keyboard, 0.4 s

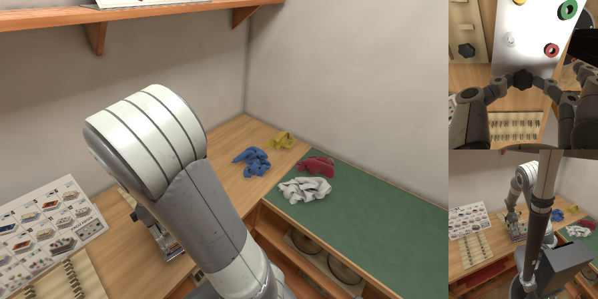R -247 706 354, 3 100 -4, 72 -5 -69, 31, tips 0 -29 175, 30 95 176, 0 25 177, -30 95 176. Base. Head -35 41. Camera 1719, 0 66 75, 100 0 0

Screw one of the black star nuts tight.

> z6 thumb 0 -23 7 middle 0 31 12
